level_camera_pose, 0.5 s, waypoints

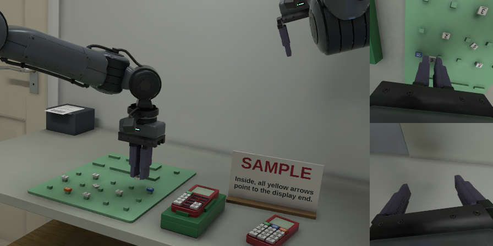R 308 42 1063, 39 91 15, -90 34 28, 94. L -75 354 937, 1 100 0, -91 1 40, 14. Base. Camera 406, 2 24 97, 100 -8 0
R577511516539591515410534528094 L481589484501600500409501540014 B500500500

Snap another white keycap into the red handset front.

L504582463500600500409500541008
